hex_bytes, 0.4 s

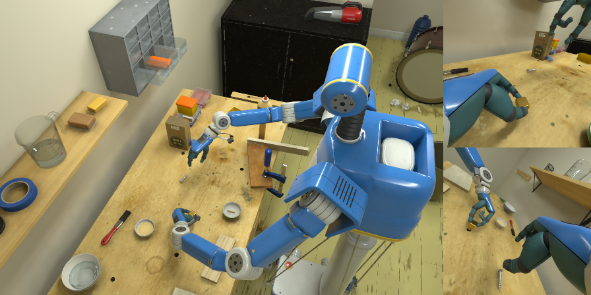R -146 1261 1037, -24 95 -19, -76 -31 -58, 32, tips 15 14 124, 15 79 125, 6 44 74. L -170 1388 846, 46 70 54, 77 0 -64, 11, tips 14 -27 124, 15 -62 125, 7 -44 63. Base. Camera 1436, -2 75 67, 100 2 0

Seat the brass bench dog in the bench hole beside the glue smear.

800800800800800800AA18008008008008008008008008007B07FB84F7F780C7FBFFF800800800800800800800800800800800800
